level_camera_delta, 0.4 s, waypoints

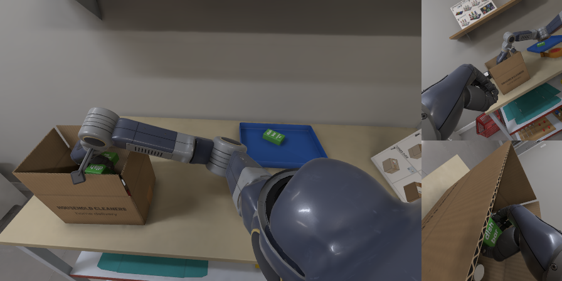R -338 455 409, 6 94 34, -99 0 15, 49, tips 15 15 124, 21 80 125, 4 80 125, -13 80 122, -27 76 109. L -498 279 -72, 29 86 42, -15 47 -87, 0, tips 15 -41 123, 21 -51 125, 5 -50 125, -13 -51 122, -28 -53 109. Base. Head -45 41. Camera 631, 0 65 76, 100 0 0

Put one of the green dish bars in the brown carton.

R500533500500500500485t500526494i500485497m501493499r500496499l500500500 L500500500500500500500t500498500i500503499m500501500r500500500l500500500 B500500500 E500500
